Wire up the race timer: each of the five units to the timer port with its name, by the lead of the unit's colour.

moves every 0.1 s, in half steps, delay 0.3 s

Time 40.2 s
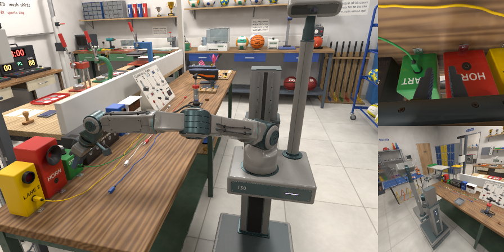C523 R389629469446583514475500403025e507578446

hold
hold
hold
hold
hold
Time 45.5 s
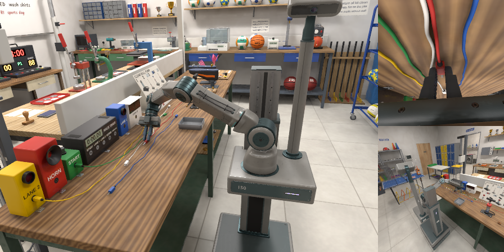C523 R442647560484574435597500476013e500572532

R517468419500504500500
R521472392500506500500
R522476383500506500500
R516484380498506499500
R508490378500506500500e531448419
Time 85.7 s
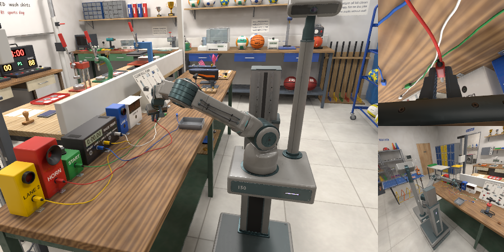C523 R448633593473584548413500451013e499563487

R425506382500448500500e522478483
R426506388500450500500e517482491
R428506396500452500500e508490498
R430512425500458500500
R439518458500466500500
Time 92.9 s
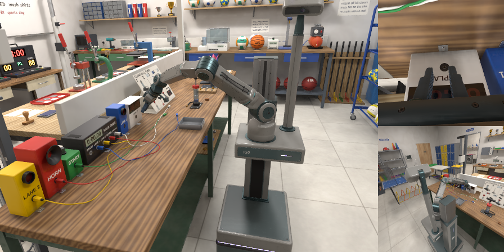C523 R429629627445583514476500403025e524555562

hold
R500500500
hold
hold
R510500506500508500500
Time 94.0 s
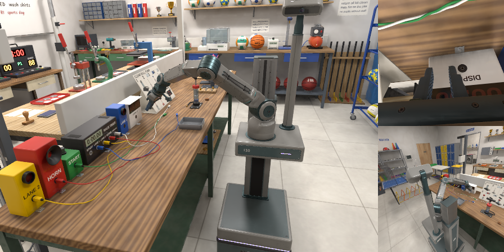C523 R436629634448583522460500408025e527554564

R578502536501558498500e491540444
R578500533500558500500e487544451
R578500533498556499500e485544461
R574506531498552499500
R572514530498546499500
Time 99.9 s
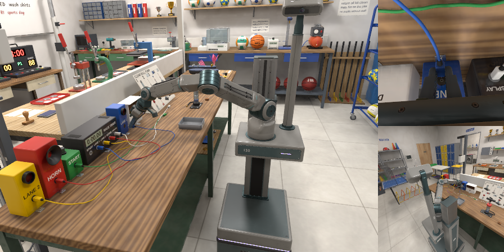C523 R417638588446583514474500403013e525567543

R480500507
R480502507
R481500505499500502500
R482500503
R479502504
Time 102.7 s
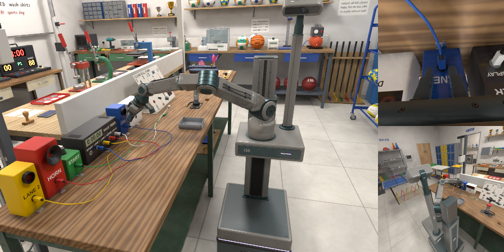C523 R414632591446583515473500404025e525567545

R546502624498544499500
R546502624500544500500
R549500623501542498500e475522527
R550500621501542498500e473526531
R547502622500542500500e470530540
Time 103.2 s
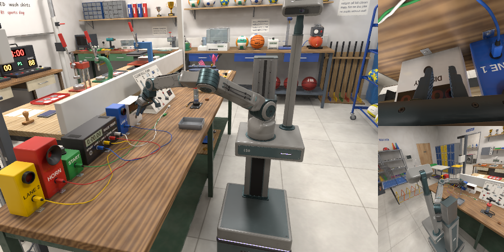C523 R426629616453583530446499416025e524566547

R548502620500542500500e470530547
R548500620500542500500e469532554
R548500620500542500500e469534561
R548500620500542500500
R551502620498542499500
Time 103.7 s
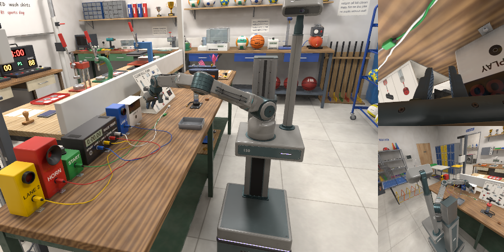C523 R438630646467583544419500441025e517572557

R549500619500542500500
R546504612500542500500
R542510603500540500500e485544586
R538518587500536500500e489544579
R531526571500530500500e493542568
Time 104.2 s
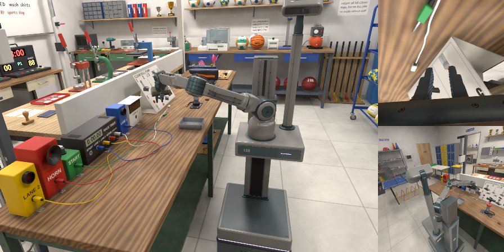C523 R450630676486584552403500474025e511580575

R523526552500524500500
R516522537500518500500
R509516521502512501500
R504506509
R502500501
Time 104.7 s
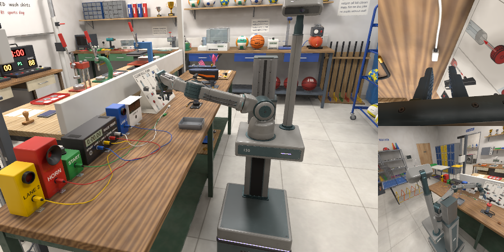C523 R459635697502584554400500503025e509590594

hold
hold
R501510505500504500500
R503520511498510499500
R507538520498516499500
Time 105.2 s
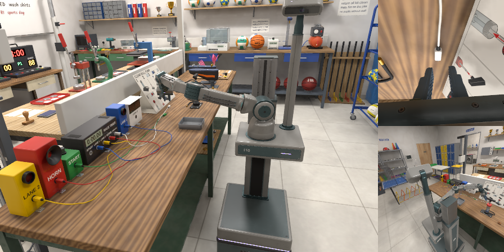C523 R460637700505584554400500509025e509592596

R509546524500520500500
R509546521500514500500
R504538516500508500500
R503528511
R501520505
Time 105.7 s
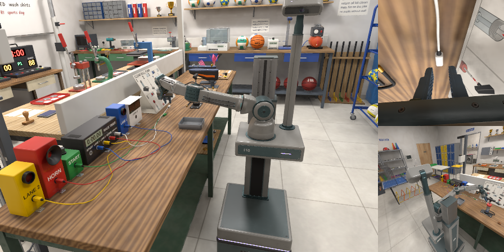C523 R461643703510584553402500518025e509597602

hold
R500502500
hold
R500500500500500500475
hold
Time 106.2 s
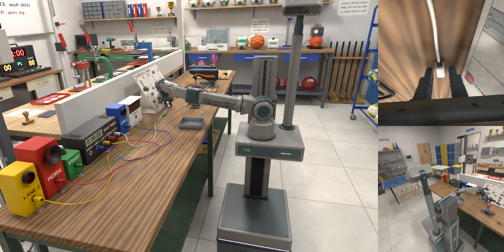C523 R462650706512584553402501522025e509601605

hold
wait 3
R501484498
R499466495500498500500
R492450474500486500500
R484446452500474500500e493458431
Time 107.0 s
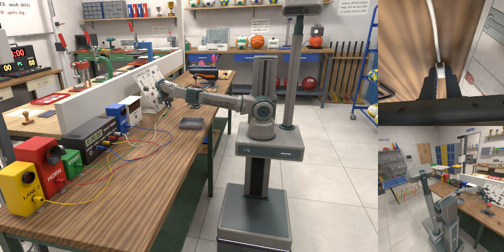C523 R462650706512584553402501522013e509601605

R478446427500464500500e493452404
R474450418500458500500
R469462410500454500500
R466476404500452500500
R465490397500450500500
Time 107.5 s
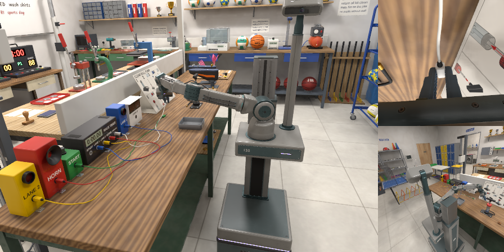C523 R459638695502584554400500503013e508593594

R463498393500446500500e526448416
R460502389501446498500e531448426
R459504388501446498500e535446439
R460504386500446500500e538442450
R461504387500444500500e538444462
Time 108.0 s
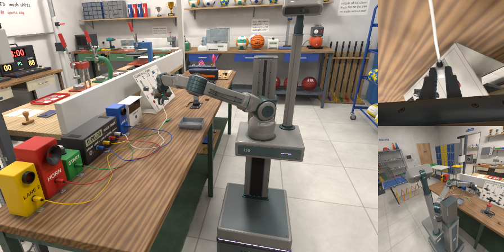C523 R450634670478584550408500460013e512578571

R462504386500444500500e539446472
R461504387500446500500e538450483
R463504393498448499500e532458493
R460506405498450499500e521468503
R457512435500456500500e503486518
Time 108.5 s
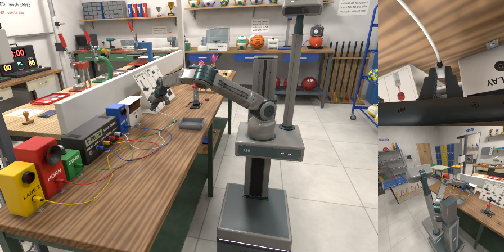C523 R440635642457583535437500422013e521564559

R453516466500464500500e489504531
R461518491500474500500
R472514500500484500500
R486506501499492502500
R495502501
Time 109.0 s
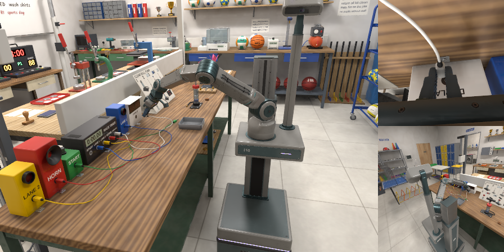C523 R429637624448583517470500405013e525559560

hold
hold
hold
R494500503
R488500505
R480502507501500498500
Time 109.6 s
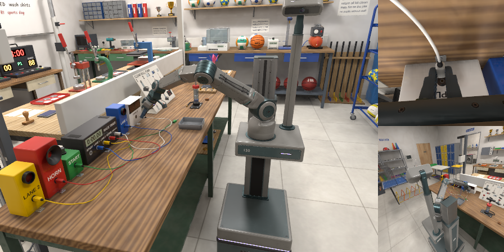C523 R426638625446583514475500403013e523560565

R478502506
R476502505
R478500506499500502500
R481500505501500503500
R478500506
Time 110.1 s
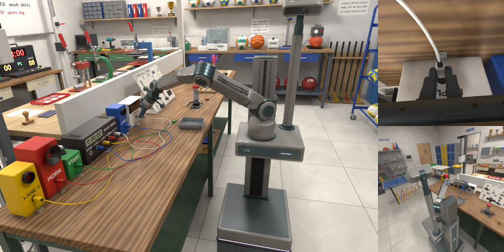C523 R423639626447584514475500403013e520563566

R476500505
R476502505501500505500
R476502505
hold
hold
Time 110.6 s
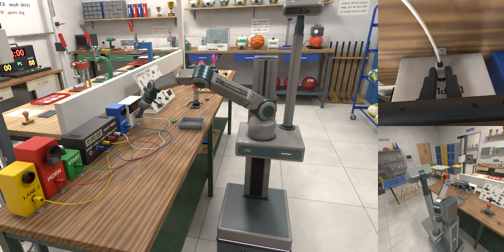C523 R420638626448584514475500403013e518566567

R481502505
R481500505
R479500504
hold
R479500504
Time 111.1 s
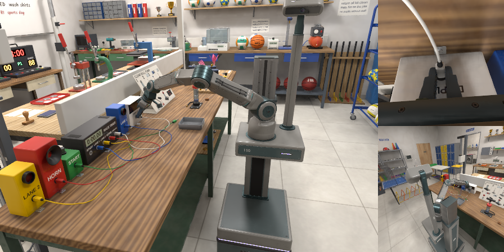C523 R419638627447584514475500403013e518566568

hold
hold
R487500502
R495502501501500505512
R497502501
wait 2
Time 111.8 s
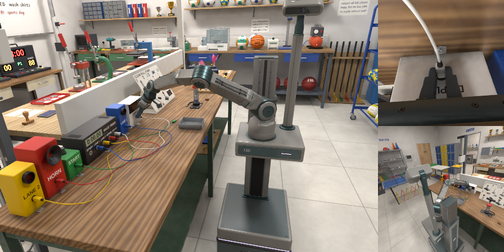C523 R419638627447584514475500403013e518566568

hold
hold
R508490498
R516478496
R529462494500502500500
R539454493500506500500e530464471
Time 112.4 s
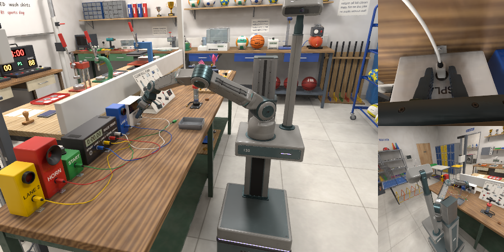C523 R419639627445582514475500403025e519566568

R545460494500518500500e528472456
R546474497500534500500
R545490503500548500500
R544498504500554500500
R545500506500558500500
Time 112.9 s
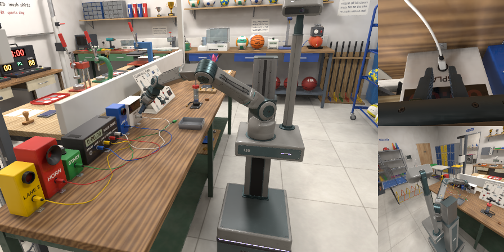C523 R426630625446582517470500405025e524559562

R546500504500558500500
R546498504500560500500
R547500502500560500500e490562446
R547500502498560499500e489564455
R548502500497558501500e488560465
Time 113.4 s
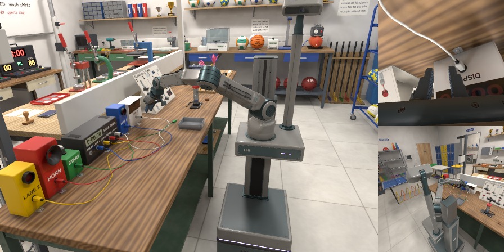C523 R438630626459583539431500427025e526564546

R549500503499558502500
R550502501500558500500
R548502500498560499500
R549504499497560501500
R551506500499556502500
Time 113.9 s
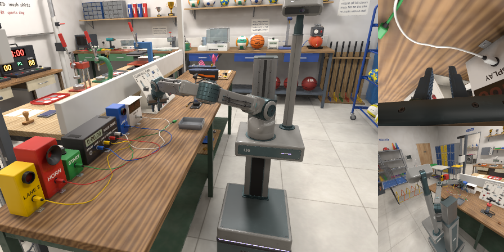C523 R448630627480583552406499465025e523579535

R555512497500552500500e489534498
R557520498500546500500e490534497
R557528498498540499500
R549526496500530500500
R536520498500520500500
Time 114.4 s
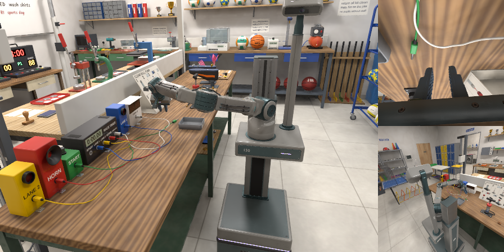C523 R462631627510584554402499519025e520587534

R520512498500510500500
hold
hold
hold
R502510504500504500500
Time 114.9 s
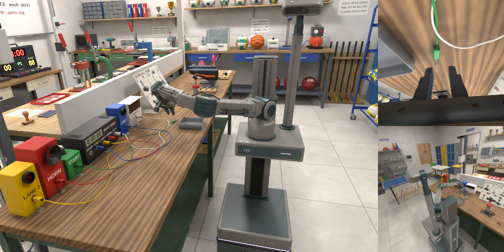C523 R473636626522584550409499541025e520592532

R507522508500510500500
R513538514498516499500
R515548518497518501500
R513548517498514499500e488528514
R511540513500508500500e492526507
R506528506e494522503
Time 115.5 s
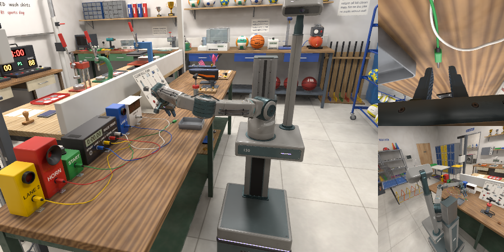C523 R474640628526584548412500547025e519594534

R504520505
hold
hold
hold
R500500500500500500475
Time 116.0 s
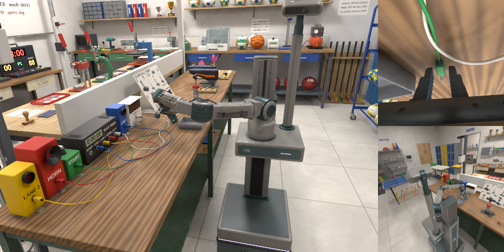C523 R477650630529584546415500553025e516600536

hold
hold
hold
hold
hold
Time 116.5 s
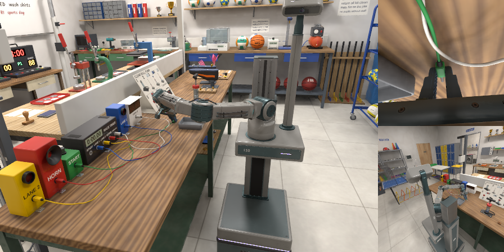C523 R477650631529584546415500553013e516600536

R501484498500498500500
R501466498500494500500
R498454496500480500500
R494456494500464500500
R491458492500450500500
R490460490500444500500e538450462
R490462490500442500500e541446466
R490464490503442499500
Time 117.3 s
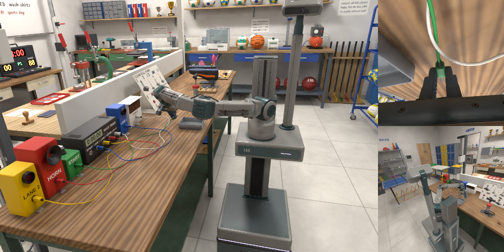C523 R476643630523584549409500541013e519594533

R492466491503448499500
R492472491500454500500
R492480493500468500500
R496488495500480500500
R499494497500490500500
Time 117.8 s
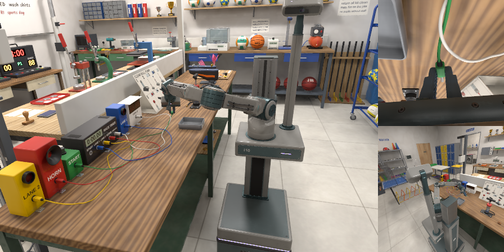C523 R473633627497584555400500494013e529580526

hold
hold
hold
B501500500
R500500500 B508500500
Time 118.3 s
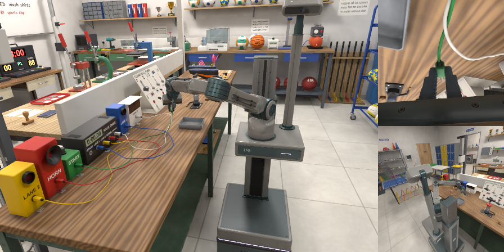C523 R473630626487584553403499477013e533572526

B520500500
B535500500
B549500501
B559500501
B565500501
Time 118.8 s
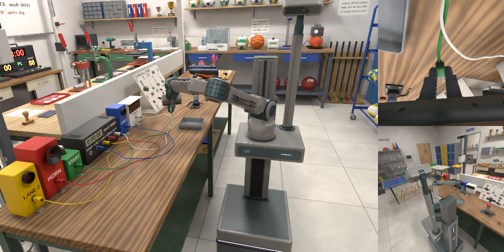C523 R471630622487584553403499477013e533572523

B566500501
B564500501
B558500500
B548500500
B536500500
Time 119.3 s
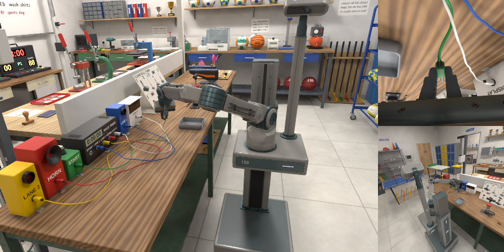C523 R463630592487584553403499477013e525572495

B521500500
hold
hold
hold
hold
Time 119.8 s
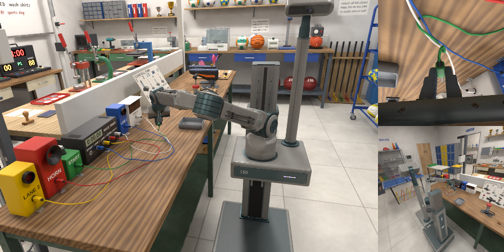C523 R458630573487584553403500477013e520572474

hold
hold
R493500489500494500500
R482500476500488500500
R464500454500478500500
R450498439500468500500
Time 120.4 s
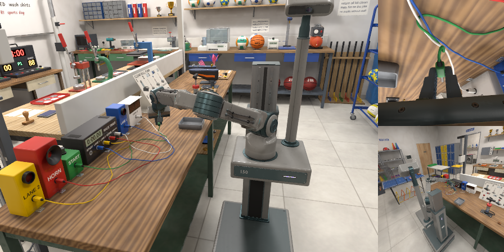C523 R459630574487584553403499477013e520572474

R443498427500462500500
R444500426500462500500e521486487
R442500425500462500500
R442500425502462501500
R442500425500462500500
